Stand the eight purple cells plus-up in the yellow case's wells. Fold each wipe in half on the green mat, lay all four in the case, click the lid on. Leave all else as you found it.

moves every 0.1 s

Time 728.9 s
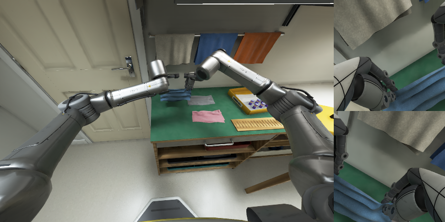C546 R535604399489599510495490599000t518548632i526560636m506559635r489553631e611570317 L498604397510599511507510401000t519448631i527438636m505442634r489446632e417577322 E496545

R531488503t500509496 L531488502t502477487
R530488503t500509496e514497490 L530488502t502477488e530488509
R527489502t500509497 L527489502t502477488
R523490501t500509497 L523490501501499500500t502477487
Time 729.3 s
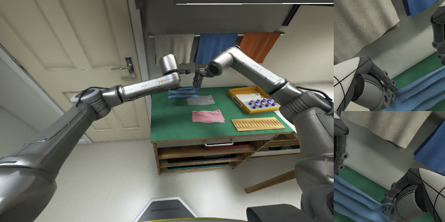C546 R548600400489599510495490599000t518548632i526560636m506559635r489553631e617568312 L510600398510599511507510401000t519448631i527438636m505442634r489446632e429573325 E496545

R517492501t500509497 L517492500t502477487
R511494501t500509496 L511494499t502477487
R505496500t500509496 L504497499t502477488
Rt500509496 L501499499t502477488
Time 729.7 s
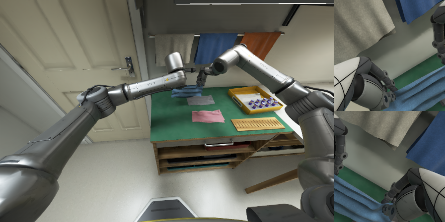C546 R552598401489599509495490599000t518548632i526560636m506559635r489553631e620566310 L515598398509599511508511401000t519448631i527438636m505442634r489446632e434571326 E496545

Rt500509497 Lt502477487
Rt500509497 Lt502477487
Rt500509497 Lt502477487
Rt500509496 Lt502477488
Rt500509496 Lt502477488 B500496500
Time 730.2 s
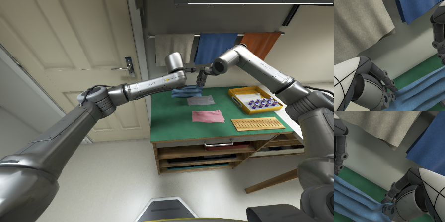C546 R552598401489599509495490599000t518548632i526560636m506559635r489553631e620566310 L515598399509599511508511401000t519448631i527438636m505442634r489446632e434571326 E496545

Rt500509496 Lt502477487 B499490501
Rt500509497 Lt502477487 B499483502
Rt500509497 Lt502477487 B498476503
Rt500509497 Lt502477487 B498469504
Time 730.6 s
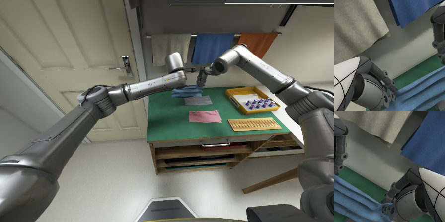C546 R552598401489599509496490599000t518548632i526560636m506559635r489553631e619566310 L515599399510599511508511401000t519448631i527438636m505442634r489446632e434571326 E496545

Rt500509496 Lt502477488 B498463505
Rt500509496 Lt502477488 B497457505
Rt500509496 Lt502477487 B497452505
Rt500509497 Lt502477487 B497447506
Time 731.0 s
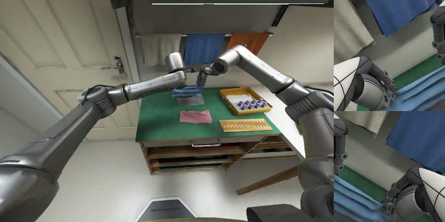C546 R552598401489599510496490599000t518548632i526560636m506559635r489553631e618566310 L515598399510599511508511401000t519448631i527438636m505442634r489446632e432571326 E496545

Rt500509497 Lt502477487 B496442507
Rt500509497 Lt502477487 B496438507
Rt500509496 Lt502477488 B496435507
Rt500509496 Lt502477488 B496433507
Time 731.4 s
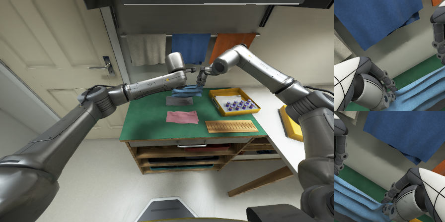C546 R552598401489599510496490599000t518548632i526560636m506559635r489553631e617566310 L515598399509599511508511401000t519448631i527438636m505442634r489446632e431571326 E496545

Rt500509496 Lt502477487 B495430508
Rt500509497 Lt502477487 B496428508
Rt500509497 Lt502477487 B496428509
Rt500509497 Lt502477488 B496429508
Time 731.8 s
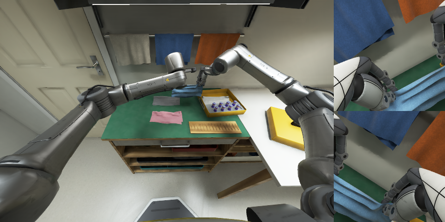C546 R552598401489599509496490599000t518548632i526560636m506559635r489553631e617566310 L515599399509599511508511401000t519448631i527438636m505442634r489446632e431571326 E496545

Rt500509496 Lt502477488 B495429508
Rt500509496 Lt502477487 B495431508
Rt500509496 Lt502477487 B496433508
Rt500509497 Lt502477487 B496435507
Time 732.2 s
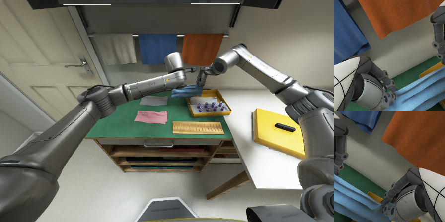C546 R552598401489599510495490599000t518548632i526560636m506559635r489553631e617566310 L515598399509599512508511401000t519448631i527438636m505442634r489446632e431571326 E496545

Rt500509497 Lt502477487 B496438507
Rt500509497 Lt502477488 B496443506
Rt500509496 Lt502477488 B497448506
Rt500509496 Lt502477487 B497453506
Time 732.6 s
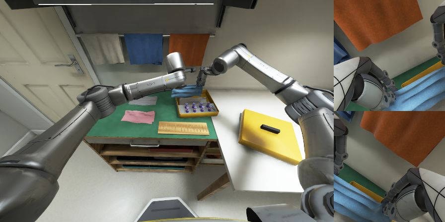C546 R552598401489599510495490599000t518548632i526560636m506559635r489553631e617566310 L515598399509599512508511401000t519448631i527438636m505442634r489446632e431571326 E496545

Rt500509496 Lt502477487 B497458505
Rt500509497 Lt502477487 B498464504
Rt500509497 Lt502477487 B498470503
Rt500510497 Lt502477488 B498477502
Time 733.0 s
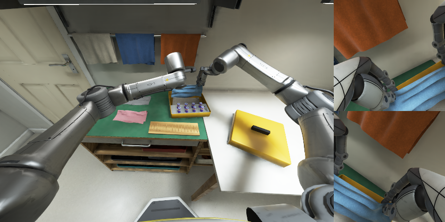C546 R551598401489599509495490599000t518548632i526560636m506559635r489553631e618566310 L514599399509599511508511401000t519448631i527438636m505442634r489446632e432571326 E496545

Rt500509496 Lt502477488 B499484502
Rt500509496 Lt502477487 B500491501
Rt500509496 Lt502477487
Rt500509496 Lt502477487
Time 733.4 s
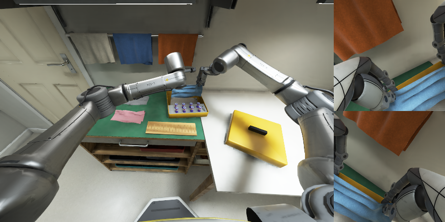C546 R551598401489599509495490599000t518548632i526560636m506559635r489553631e620566310 L514599399509599511508511401000t519448631i527438636m505442634r489446632e434571326 E496545

Rt500509497 Lt502477487
Rt500509497 Lt502477488
Rt500510497 Lt502477488
Rt500509496 Lt502477487
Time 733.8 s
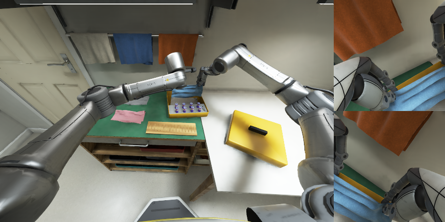C546 R552598401489599510496490599000t518549633i526560636m506559635r489553631e620566310 L515599399509599511508511401000t519448631i527438636m505442634r489446632e434571326 E496545

R499499499t500509496 Lt502477487
Rt500509496 Lt502477487
Rt500509496 Lt502477487
Rt500509497 Lt502477488
Rt500509497 Lt502477488
Rt500510497 Lt502477487
R499499499t500509496 Lt502477487
R499503499t500509496 L499504499t502477487
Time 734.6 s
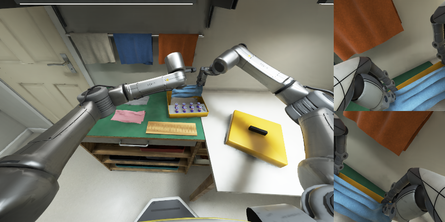C546 R552598401489599509496490599000t518549633i526560636m506559635r489553631e620566310 L515599399509599511508511401000t519448631i527438636m505442634r489446632e434571326 E496545

R500510500t500509496 L500510500t502477488
R500518502501500500500t500509496 L500517502501500500500t502477488
R501523503t500509497 L500522503t502477487
R501525503502500500500t500509497 L500525503t502477487
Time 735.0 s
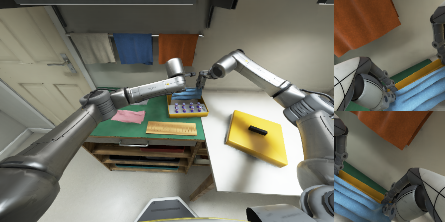C546 R552605402489599510495489599000t518548632i526560636m506559635r489553631e620570310 L515605400509599512508511401000t519448631i527438636m505442634r489446632e435575325 E496545

R500524502t500510497 L501524502501500500500t502477487
R500522501t500509496 L500522501502500500500t502477487
R499519500501501500500t500509496 L499519500t502477488
R499517499502501500500t500509496 L498518499t502477488e500508497
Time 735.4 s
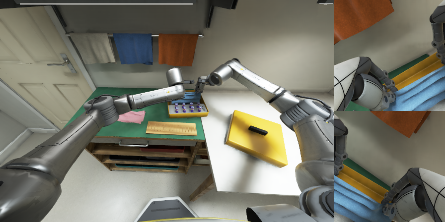C546 R553615403489599512496488599000t518548632i526560636m506559635r489553631e620574308 L516615401509599513508513401000t519448631i527438636m505442634r489446632e436581323 E496545

R499517499502500500500t500509496 L499517499501500499500t502477487
R499515503t500509496 L499515503502500500500t502477487
R499512507502500500500t500509497 L499512508502500500500t502477487
R498508511503500500500t500510497 L498508512503500500500t502477487
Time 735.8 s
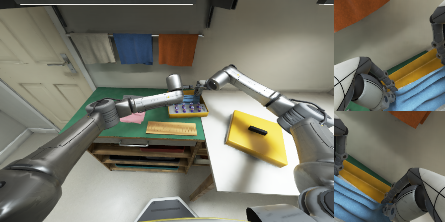C546 R553622405489598514496486599000t518548632i526560636m506559635r489553631e619578308 L516622403509598515508515401000t519448631i527438636m505442634r489446632e436584323 E496545

R498506513t500510497 L498505512t502477488
R498505513502500500500t500509496 L498505512502500500500t502477488
R498507512502500500500t500509496i497488496 L498506512502500500500t502477487
R499509511502500500500t500509496 L498508511502500500500t502477487
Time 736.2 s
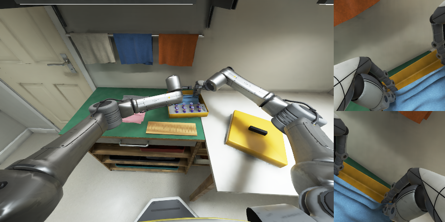C546 R552625411489598516496483598000t518548632i526560636m506559635r489553631e616580310 L515625408509598518507517402000t519448631i527438636m505442634r489446632e439584322 E496545

R499509510502500500500t500510496 L498509510502500500500t502477487
R498510509t500510496e490511503 L499510509t502477487
R499510508502500500500t501510496 L499511508502500499500t502477488
R499510506t501510496 L498510506t502477488
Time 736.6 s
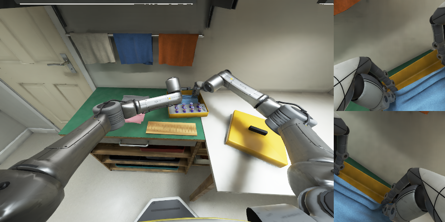C546 R552630415489598518496481598000t518547633i525559636m506558635r489553631e612583311 L515629413509598519507519402000t519448631i527438636m505442634r489446632e442586322 E496545

R499509504t501510496 L498509504502500500500t502477487
R499509503502500500500t501510496 L499509503t502477487
R499508503t501510496 L499509503t502477487
R499505502t501510496 L498505502t502477487
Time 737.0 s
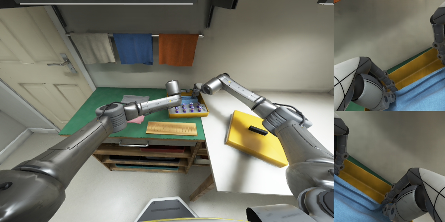C546 R552634417488597520496479598000t518547633i525559636m506558635r489553631e611585312 L515634415509597521507520402000t519448631i527438636m505443634r489446632e444587321 E496545

Rt501510496 L498501500501500500500t502477487
Rt501510496 Lt502477487
Rt501510496 L499499498t502477488
Rt501510496 Lt502477488
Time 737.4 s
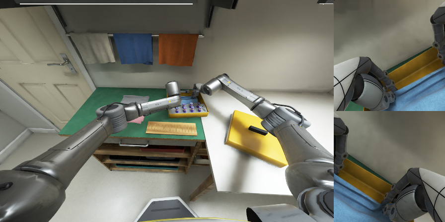C546 R552634418488597520496479598000t518547633i525559636m506558635r489553631e610585312 L515634416509597521507521402000t519448631i527438636m505442634r489446632e444588321 E496545

Rt501510496 Lt502477487
Rt501510496 Lt502477487
Rt501510496 Lt502477487
Rt501510496 Lt502477487
Rt501510496 Lt502477487
R499499500t501510496 L499499500t502477488
R499501502t501510496 L499500502t502477488
R499502503t501510496 L499502503t502477487
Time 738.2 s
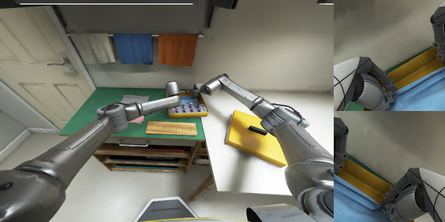C546 R552635419488597520496479598000t518547633i525559636m506558635r489553631e610585312 L515635416509597521507521402000t519448631i527438636m505442634r489446632e444588321 E496545

R499502503t501510496 L499502503t502477487e507497501
Rt500508497i498491496r500501500 Lt502481490i495518492m501507497
Rt500503499i499494497m501499499r500503500 Lt500493497i496512496m501504499r500497500
R499498498t499494501i500502499m501503500r500508500 Lt498509502i497502499m501496500r500492500
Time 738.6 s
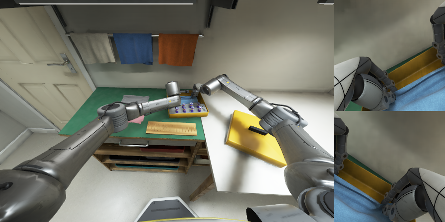C546 R552636419488597520496479598000t518547633i525560636m506559635r489555631e609586313 L515636417509597521507521402000t519449632i527438636m506443635r489444632e445587321 E496545

R499497497t498491502i500503500m500504501r500506500 L499498497t498513503i498499500m500496501
Rt498491502i499504500m500504501r500507500 L500498497t497514503i498500499m500495500r500494500
R499498497t499495501i500503500 L500498497i500497500
R499498497t500497500i500503500m500503500r500505500 Li500497500m500497500r500497500
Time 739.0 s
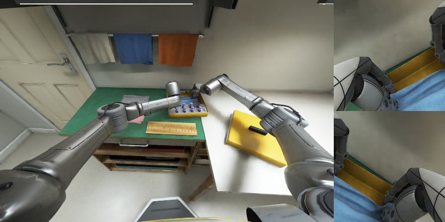C546 R552635419488597520496479598009t516537635i525563635m507563635r489563631e609586312 L515635417509597521507521402010t516463635i525437635m506437635r489437632e445587321 E496545

Rt499495500i500505500m500506500r500506500 L499498497t499504500i500494500m500494500r500494500
R499498498t499493500i500507500m500507500r500508500 Lt499506500i500493500m500493501r500492500
L499498498m500494500
Rm500503500r500503500 Lm500497500
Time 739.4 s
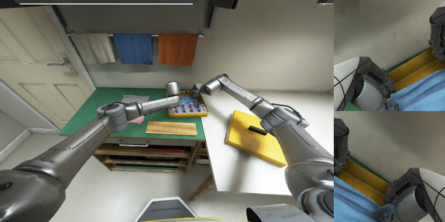C546 R552635418488597520496479598023t515531635i525570635m507570635r489571631e610586312 L515635416509597521507521402023t515469635i525430635m506430635r489429632e445587321 E496545

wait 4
R498498498 L499498498
hold
R499498499
hold
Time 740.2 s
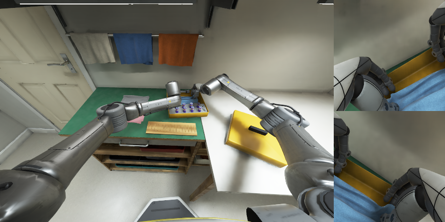C546 R552635418488597520496479598024t515531635i525571636m507571635r489571631e610585312 L515635416509597521507521402024t515469635i525430635m506429635r489428632e444587321 E496545

hold
hold
R499495499 L499495499i500499500
R499491499i500501500r500501500 L499492499t500501500m500499500r500499500
R499489499t500499500m500501500 L499489499
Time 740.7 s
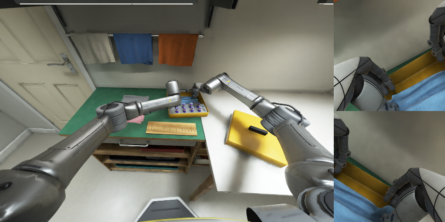C546 R551633419488597520496479598024t515530635i525571636m507571635r489572631e610585312 L515633416509597521507521402025t515470635i525429635m506429635r489428632e444587321 E496545

R499489499 L499489499i500499500
R499485499t500498500i500501500m500502500r500501500 L499484500t500502500i500498500m500499500r500499500
R499480499t500499500m500501500 L499480500t500501500i500499500
R499477499t500498500i500502500m500502500r500502500 L499477499t500502500i500498500m500498500r500498500
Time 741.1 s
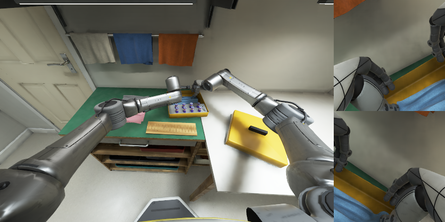C546 R551627419488597520496479598027t515529635i525572636m507573635r489573631e611582313 L515626417509597522507521402028t515471635i525427635m506427635r489427632e443584322 E496545

R497477498t500499500i500501500m500501500r500501500 L497477497i500499500m500499500e497488504
R492480493499500499500t499496500i500504500m500503500r500504500 L491480492499500500500t499503500i500497500m500497500r500497500e489489504
R485483488497500499500t500499500i500501500m500501500r500501500 L484483488497500500500t500501500i500499500m500499500r500499500
R479487484496500500500t499497500i500503500m500503500r500503500 L478488484496500499500t499504500i500497500m500496500r500497500
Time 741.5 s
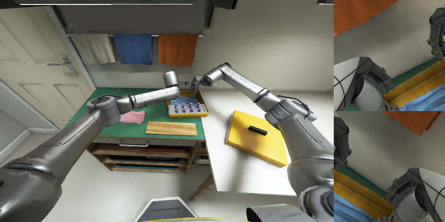C546 R548619416489598518496481598032t515526635i525575636m507575635r489576631e611578314 L511619413509598519507519402032t515473635i525425635m506425635r489424632e438580324 E496545

R477490482496500500500t500499500i500501500m500501500r500501500 L476491482496500499500t500501500i500499500m500499500r500499500
R477492482496500500500t499496500i500504500m500504500r500504500e491501506 L477493482496500500500t499504500i500496500m500496500r500496500
R479492483497500500500t500499500i499500500m500501500r500501500 L479493483496500500500t500501500i500499500m500499500r500499500
R483494486497500500500t500497500i500503500m500503500r500503500 L483494486497500500500t499504500i500497500m500496500r500497499
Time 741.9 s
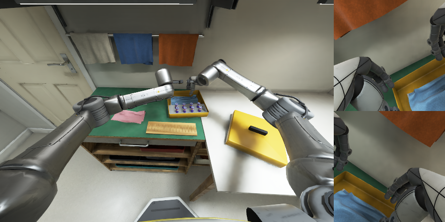C546 R539616409489598514496486599038t514524635i524577636m507578635r489579631e609577316 L502616406510598515508514401038t514477635i525422636m506422635r489421632e427581322 E496545

R488495490t500497500i500503500m500503500 L487496489497500500500
R493497494r500502500 L493498494i500498500m500498500r500498500
R498499497499500499500m500501500 L497499497
hold
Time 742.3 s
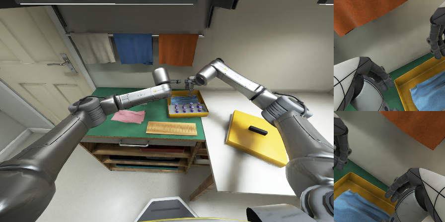C546 R537616407489599512496488599043t514521635i525581636m507581635r489581631e608576317 L500616404510599513508512401043t514479635i525420636m507419635r489419631e423581322 E496545

hold
hold
B500505499
B501513498
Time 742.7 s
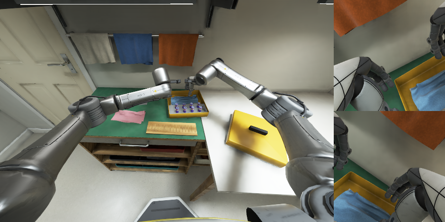C546 R537616407489599512496488599043t514521635i525581636m507581635r489581631e608576317 L499616404509599513508512401043t514479635i525420636m507419635r489419631e423581322 E496545

B502524496
B504534494
R496498499 B504543492
B505550491
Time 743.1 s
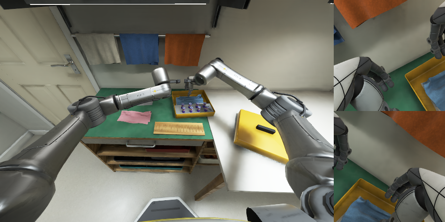C546 R536616407490599511496488599043t514521635i525581636m507581635r489581631e610576317 L499616404510599513508512401043t514479635i525420636m507419635r489419631e425581321 E496545

B506557490
B507563489
B507567488
B507570487
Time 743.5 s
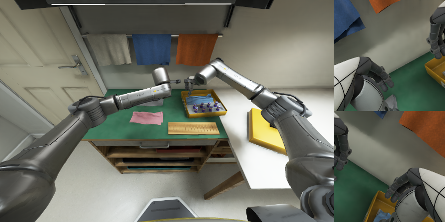C546 R537616407490599512496488599043t514521635i525581636m507581635r489581631e611576317 L500616404510599513508512401043t514479635i525420636m507419635r489419631e426581321 E496545

B507571487
B507572488
B507570488
B507567488
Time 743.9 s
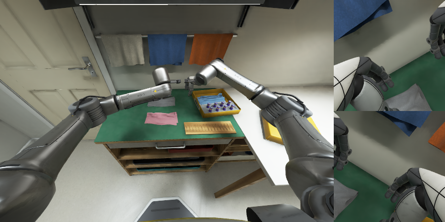C546 R537616407490599512496488599043t514521635i525581636m507581635r489581631e612576317 L500616404510599513508512401043t514479635i525420636m507419635r489419631e427581322 E496545

B506563489
B506557490
B505549491
B504542493
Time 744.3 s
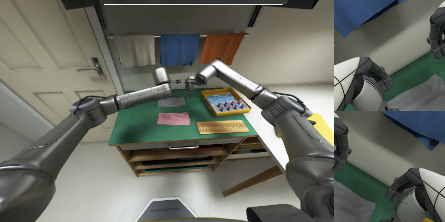C546 R537616407490599512496488599043t514521635i525581636m507581635r489581631e611576317 L500616404510599513508512401043t514479635i525420636m507419635r489419631e426581322 E496545

B503533494
B502523496
B501513498
hold
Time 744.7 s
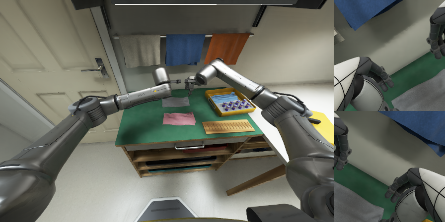C546 R537616407490599512496488599043t514521635i525581636m507581635r489581631e609576317 L500616404510599513508512401043t514479635i525420636m507419635r489419631e424581322 E496545

hold
hold
hold
hold
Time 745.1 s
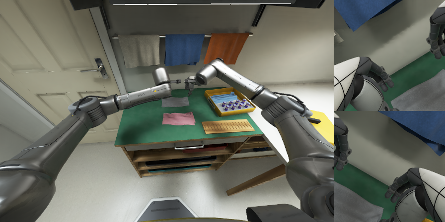C546 R537616407489599512496488599043t514521635i525581636m507581635r489581631e608576317 L500616404510599513508512401043t514479635i525420636m507419635r489419631e423581322 E496545

R497503501 L498503501
R497509503i500499500 L497509503t500499500
R496515506501500500500 L497516505501500500500
R495520508t500501500m500499500 L496520507i500501500m500501500
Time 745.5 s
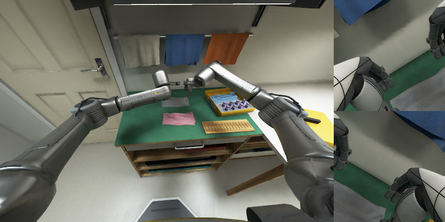C546 R536621409489599512496487599043t514521635i525580636m507581635r489581631e607578317 L499621406509599513508512401043t514479635i525420636m507419635r489419631e424582321 E496545

R494524511 L495524509
R493527512501500500500 L494527509501500500500
R495526509502500500500 L495527507
R496523505 L496523505
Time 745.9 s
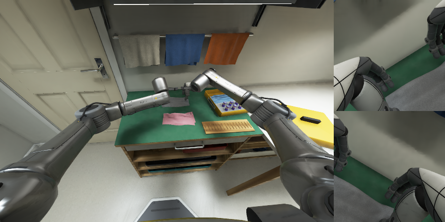C546 R534632414489599513496486599042t514522635i525580636m507580635r489581631e602583318 L497632410509599514507513401042t514478635i525421636m506420635r489419631e426588320 E496545

R498517502 L498517501e504506498
R499513500 L499513499
R499508499 L499507499
R499504498 L500504499501500500500
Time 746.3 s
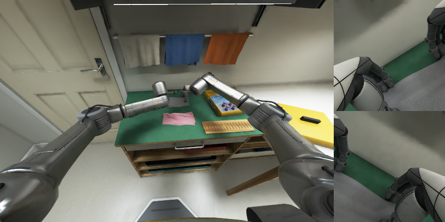C546 R533637414489599514496486599042t514522635i525580636m507580635r489581631e600586318 L497637411509599514508513401042t514478635i525421636m506420635r489419631e427590319 E496545

R500502498 L499502499
R500502499 L499502499
hold
R499501499 L499501498
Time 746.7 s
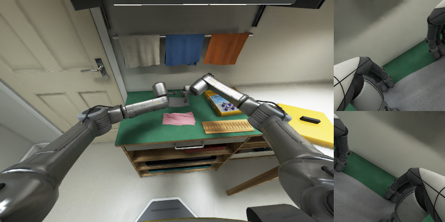C546 R534638415489598514496486599041t514522635i525580636m507580635r489581631e600586318 L497638411509599515507514401041t514478634i525421636m506420635r489419631e427590319 E496545

R499501496 L499501497t500500499
R500500494501500500500t500499499 L499500494501500499500
R500500492502500500500 L500500493502500500500t500502500
R499499491 L500499492502500500500
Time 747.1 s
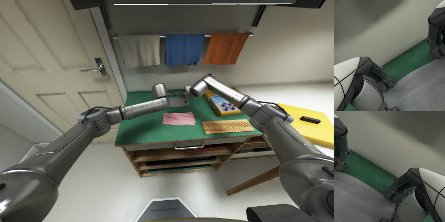C546 R534638412489598515496484599040t514524633i525580636m507580635r489581631e602586317 L497638409509598516508516402040t514477634i525421636m506420635r489419631e425591318 E496545

R499499491502500500500e502507496 L500499492502500500500
R500499492t499497501 L499499492t499503500
R500499492501500500500 L500500493501500500500
R500499492501500500500t499496501 L500500493501500500500
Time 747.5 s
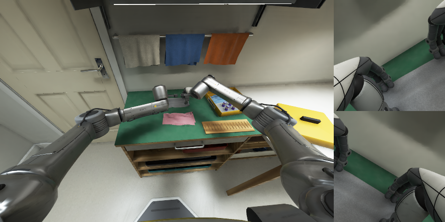C546 R534637409489598517496483598041t514523634i525580636m507580635r489581631e604588315 L497638407509598518508517402040t514477633i525421636m506420635r489419631e424593317 E496545

R499500491502500500500 L500500492502500500500t499503501
R500500492 L500499492
R500500492501500500500 L499500493501500500500t499504501
R500500492501500500500 L499500493501500500500
